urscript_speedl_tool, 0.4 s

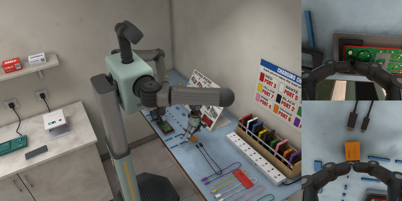R 179 1142 1166, -1 100 0, -77 -1 -64, 2, tips 0 -11 129, 23 103 129, 0 9 130, -23 103 129. L -41 1184 1355, 0 100 1, 42 1 -91, 3, tips 0 11 129, 23 -84 142, 0 -9 131, -23 -93 138. Base. Camera 2066, -6 59 81, 99 10 0

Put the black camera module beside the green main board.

speedl(in_tool([0.000, 0.000, 0.000, 0.00, 0.00, 0.00]), a=5) # right
rq_move(248) # right
set_thumb([0.000, 0.000, 0.000]) # right
set_index([0.000, 0.000, 0.000]) # right
set_middle([0.000, 0.000, 0.000]) # right
set_ring([0.000, 0.000, 0.000]) # right
speedl(in_tool([0.001, 0.000, 0.019, 0.00, 0.02, 0.00]), a=5) # left
rq_move(254) # left
set_thumb([0.000, 0.000, 0.000]) # left
set_index([0.000, 0.000, 0.000]) # left
set_middle([0.000, 0.000, 0.000]) # left
set_ring([0.000, 0.000, 0.000]) # left
set_base([0.000, 0.000, 0.000])
